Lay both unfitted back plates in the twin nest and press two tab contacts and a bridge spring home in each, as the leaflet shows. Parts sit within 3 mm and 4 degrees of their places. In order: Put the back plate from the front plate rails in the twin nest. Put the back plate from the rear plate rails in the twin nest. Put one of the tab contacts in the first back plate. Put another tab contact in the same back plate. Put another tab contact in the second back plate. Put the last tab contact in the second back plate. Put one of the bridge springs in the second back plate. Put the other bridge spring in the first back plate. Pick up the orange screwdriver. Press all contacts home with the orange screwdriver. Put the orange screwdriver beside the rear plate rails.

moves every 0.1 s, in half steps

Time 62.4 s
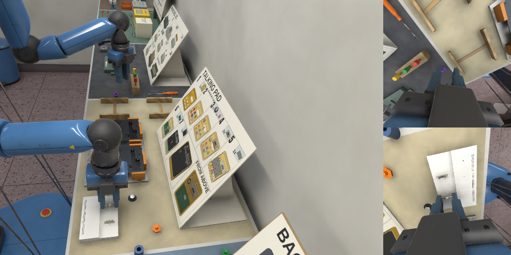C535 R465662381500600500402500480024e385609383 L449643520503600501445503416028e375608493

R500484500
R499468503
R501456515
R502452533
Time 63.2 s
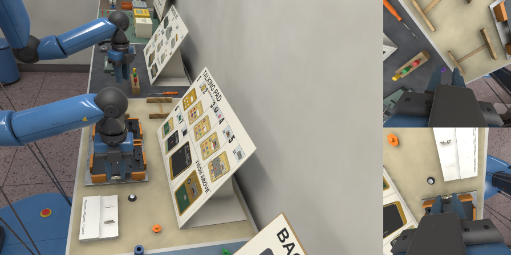C535 R466652401501600499402501480024e389609384 L449643520503600501445503416028e375608493

R507500607503500497500
R507500607
R507500607501500497500
R507500607503500497500
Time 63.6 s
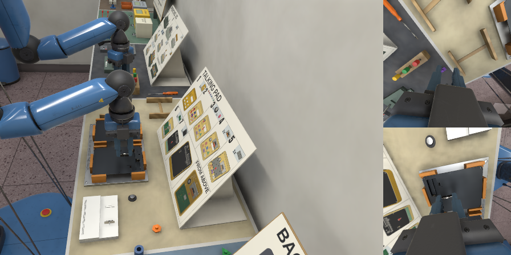C535 R468652424503600500402503480024e396608389 L449643520503600501445503416028e375608493

R509500606
R507500602
R505504586501500497500
R506508564
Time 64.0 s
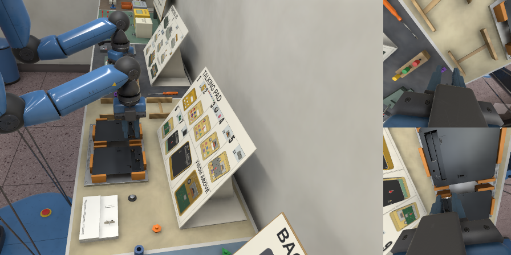C535 R469652446505600500402505480024e404605398 L449643520503600501445503416028e375608493

R503514535
R501520513
R501514504
R500504500
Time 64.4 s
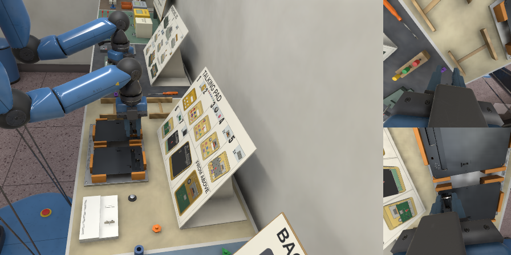C535 R470656451505600501402505480024e406604400 L449643520503600501445503416028e375608493

hold
hold
hold
R501502497498500494500
R500504496496498489500
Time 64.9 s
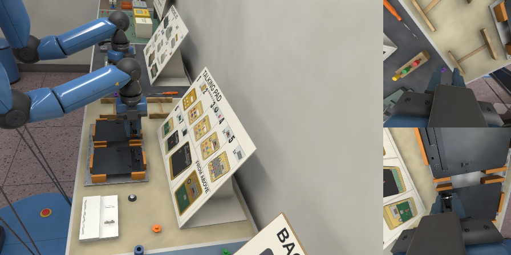C535 R470656451507600500402507480024e405605400 L449643520503600501445503416028e375608493

R500506496496498491500
R499506496499500496500
hold
R499500496
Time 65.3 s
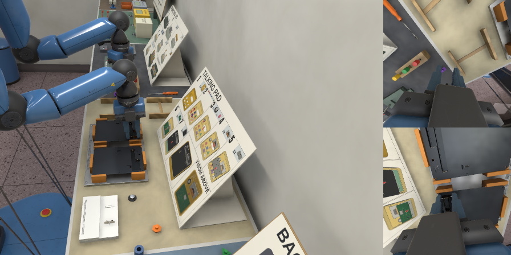C535 R470657450511599499403510479024e403605399 L449643520503600501445503416028e375608493

R499500496500500504500
R499500498498500511500
R502502499499500513500
R502502499500502511500
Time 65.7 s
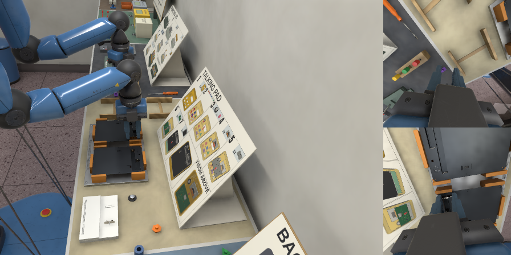C535 R470657450504600498402504479024e406604400 L449643520503600501445503416028e375608493

R501504502503502507500
R501506502504500505500
R500504500
hold
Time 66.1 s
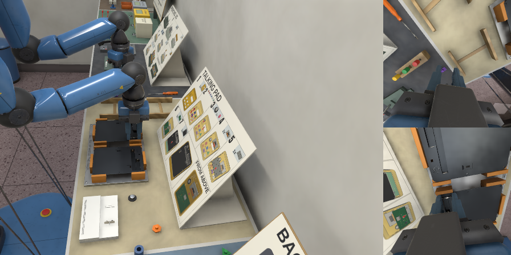C535 R470658450500600500402500480024e407604401 L449643520503600501445503416028e375608493

hold
R500500500500500500510
R500500500500500500505
hold
hold
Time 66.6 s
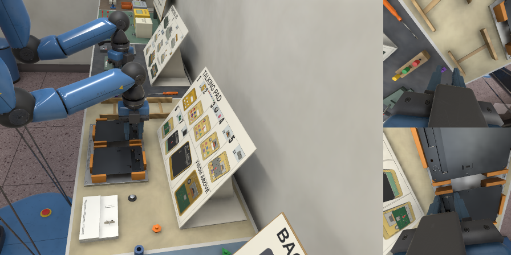C535 R470659450500600500402500480034e407604401 L449643520503600501445503416028e375608493

hold
hold
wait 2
R499484498
R498470490500500500503
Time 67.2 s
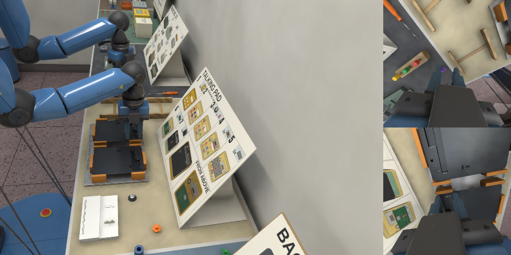C535 R470657450500600500402500480029e407604401 L449643520503600501445503416028e375608493

R499474458
R496486424
R496494405
R497500398
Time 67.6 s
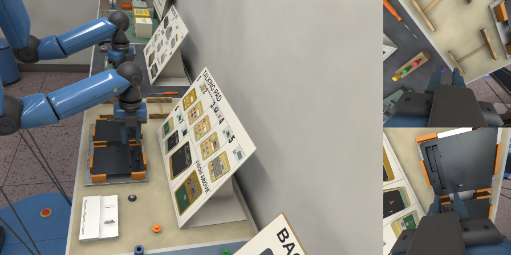C535 R470653435500600500402500480032e402606394 L449643520503600501445503416028e375608493

R498502396
R496500396
R496500396
R496500396
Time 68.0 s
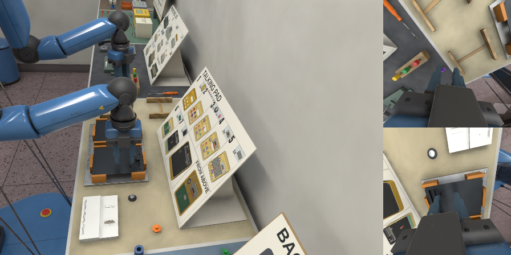C535 R469653412500600500402500480032e394608386 L449643520503600501445503416028e375608493

R496500396
R498502396
R498502396
R497502398
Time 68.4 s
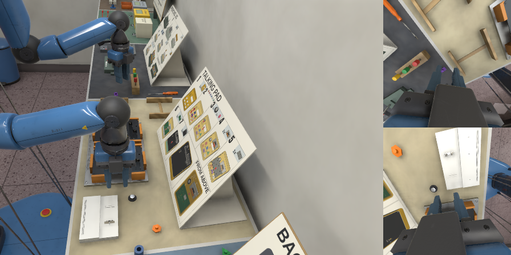C535 R468654389500600501402500480032e389609383 L449643520503600501445503416028e375608493

R499502402
R499502413
R500512438
R502522467
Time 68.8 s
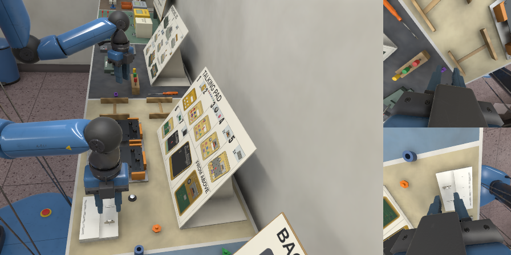C535 R467655371500600501402500480032e389609382 L449643520503600501445503416028e375608493

R501526487
R500526496
R500516500
R500504500
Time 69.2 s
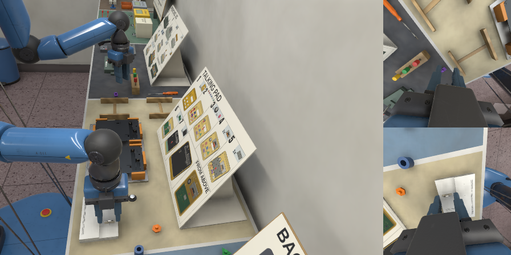C535 R467660369500600500402500480032e389609382 L449643520503600501445503416028e375608493

hold
hold
R500504500
R500508500
R500508500
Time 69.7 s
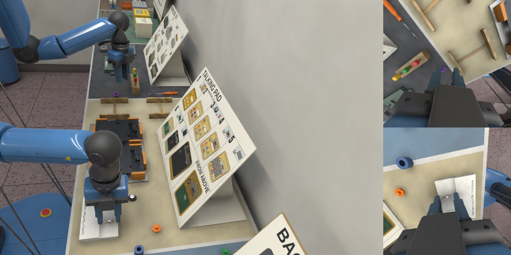C535 R467661369500600500402500480032e389609382 L449643520503600501445503416028e375608493

R500506500
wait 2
R498500501500500500468
hold
R500500500
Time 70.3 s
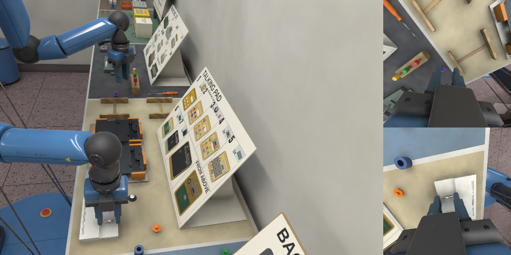C535 R467662369500600500402500480032e388609382 L449643520503600501445503416028e375608493

hold
hold
hold
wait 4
R500486500
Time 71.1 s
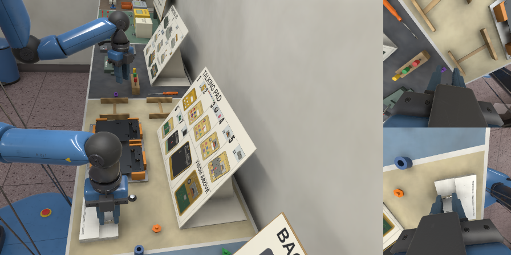C535 R467662369500600500402500480024e388609382 L449643520503600501445503416028e375608493

R501470502
R503456514
R506452532
R513468561502500499500
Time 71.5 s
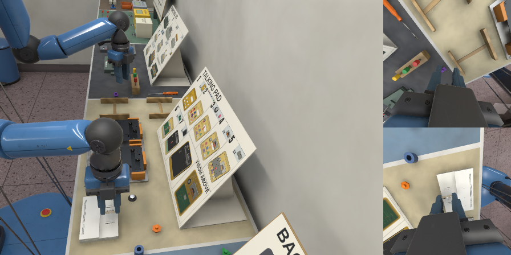C535 R468653372501600500402500480024e390609382 L449643520503600501445503416028e375608493

R521488588501500497500
R524498600501500497500
R522500603503500497500
R522500603503500497500
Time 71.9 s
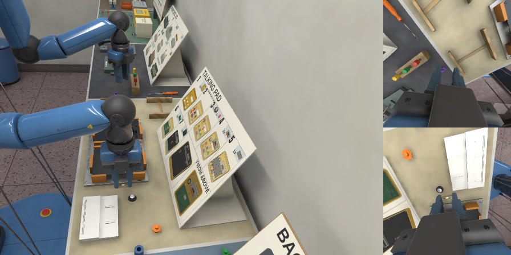C535 R473652393502600500402502480024e394608384 L449643520503600501445503416028e375608493

R524502600503500497500
R520504585503500497500
R514508563503500497500
R507514536
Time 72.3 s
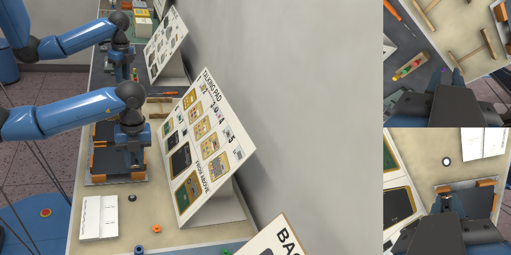C535 R477653412505600501402505480024e399607387 L449643520503600501445503416028e375608493

R503520514
R501514504
hold
hold
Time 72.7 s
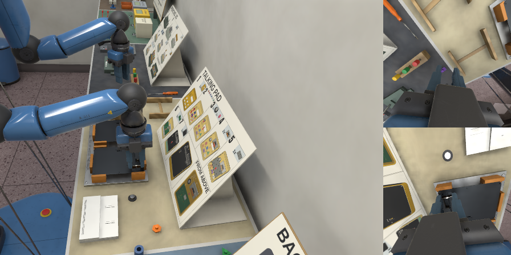C535 R478656414505600502402505480024e400607388 L449643520503600501445503416028e375608493

hold
R501502497497500493500
R502504495496500489500
R500506494495500491500
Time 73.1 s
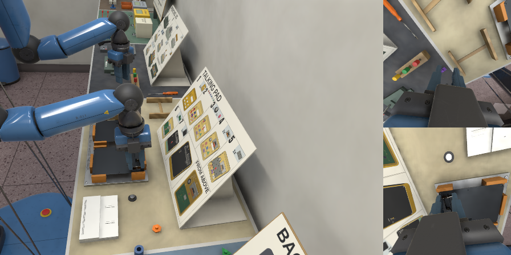C535 R478656413510599499403510480024e398608387 L449643520503600501445503416028e375608493

R499504496
R499502496
R499502496501500502500
R499502498500500506500
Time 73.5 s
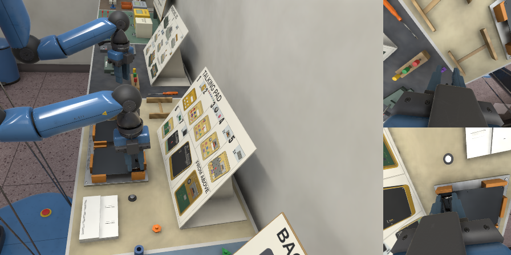C535 R478657412510600499403509480024e397608387 L449643520503600501445503416028e375608493

R500500500497500510500
R500500500498500511500
R500502500501500513500
R503504501504500509500
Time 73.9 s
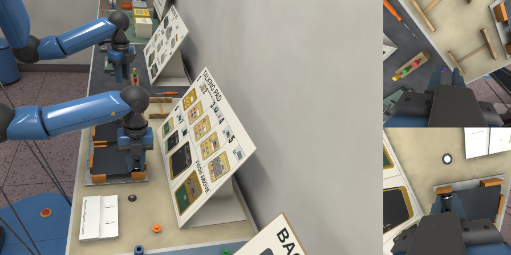C535 R478657413501600498402501479024e401607388 L449643520503600501445503416028e375608493

R501506502504500505500
hold
hold
hold
R497504499
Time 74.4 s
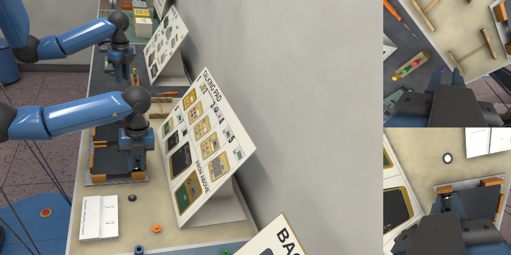C535 R478657413501600500402500479024e402607388 L449643520503600501445503416028e375607493

R499502498498502501500
R499500498
R499498498498504501500
R500498500
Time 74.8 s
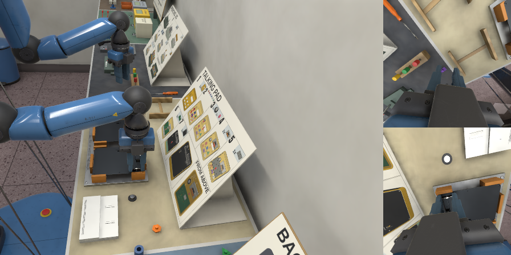C535 R478657412500600499402500481024e402607388 L449643520503600501445503416028e375608493

R500502500
R500504500502500499500
R500506500
R498504501502500499500
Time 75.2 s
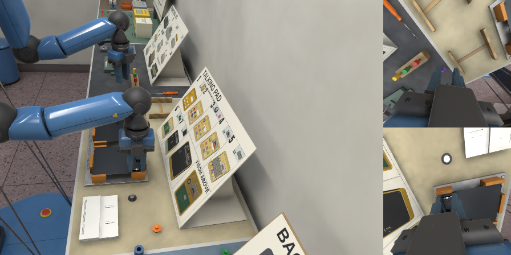C535 R478658412500600499402500482024e402607388 L449643520503600501445503416028e375608493

R498500501
hold
hold
R500500500501500502510
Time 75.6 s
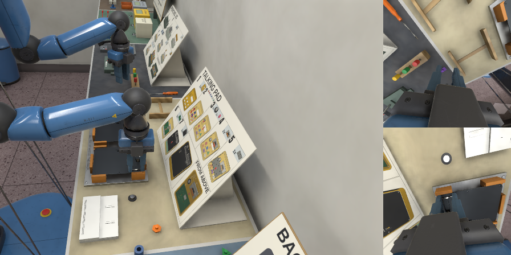C535 R478658412500600500402500482024e402607388 L449643520503600501445503416028e375608493

R500500500501500502505
hold
hold
hold
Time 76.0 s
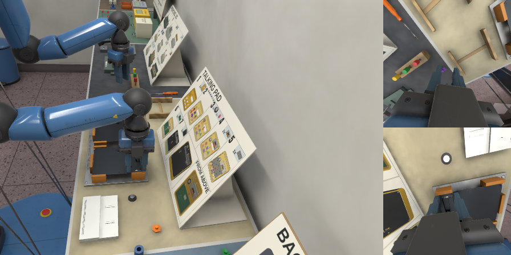C535 R478658412500600500402500482029e402607388 L449643520503600501445503416028e375608493

hold
hold
hold
R500482500 L508494503500490500500
R499464496 L516490509500480500500
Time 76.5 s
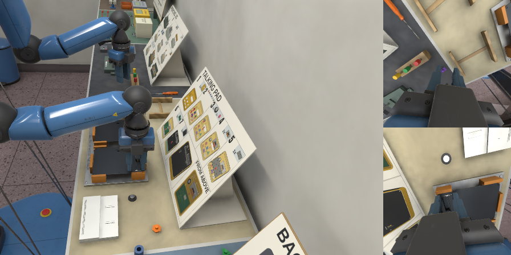C535 R478656412500600500402500482029e402607388 L450642520503600501450503414028e376607493

R495454481 L522488513500472500500
R487450460 L525486514499466498500
R479454435500500496500 L527484513500466496500
R473462414502500493500 L528484513500466494500
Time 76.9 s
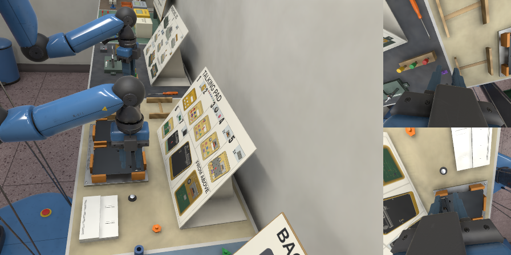C535 R475645401502600501402502482029e399607386 L456639523505600502473503404028e381606495

R471466404501500491500 L527484513500466494500
R473468403498500490500 L527482515500466496500
R473468403496500489500 L527484515499466496500
R474468405496500489500 L529486514499466496500
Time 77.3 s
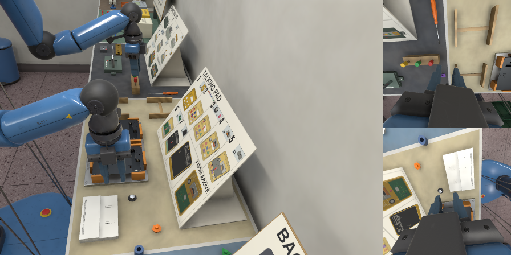C535 R468638380510599500402510482029e389609383 L462636527507600503499503400028e387605498

R477472419494500490500 L529486514499466496500
R482480436495500491500 L527484513499466496500
R490490463 L521486511497472499500
L516490509497478499500
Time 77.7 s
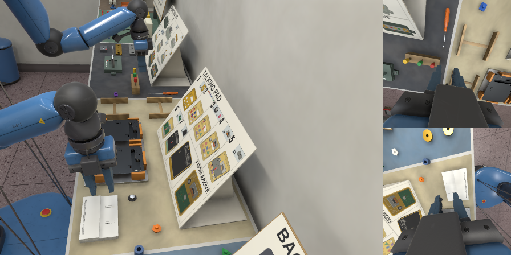C535 R465634369515599498403515481029e384609383 L467633529508600503523501403028e392602500

L510494505499488498500
L503498503
R500498500
hold
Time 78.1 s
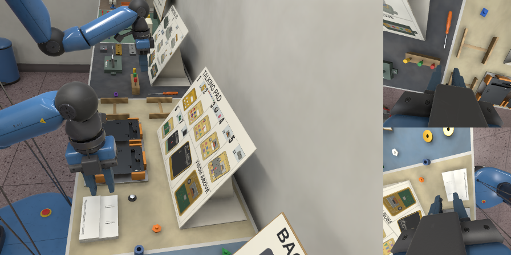C535 R465634369515599498403515481029e384609383 L468632530509600504526501403028e393602500

hold
hold
B503500500
B510499501
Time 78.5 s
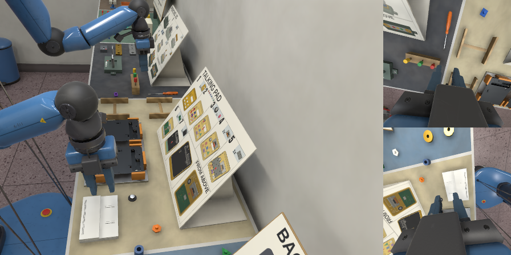C535 R466634369515599498403515481029e385609383 L469632530509600504526501403028e394602501

B518497501
B523496500
B525496500
L504502499 B521497500
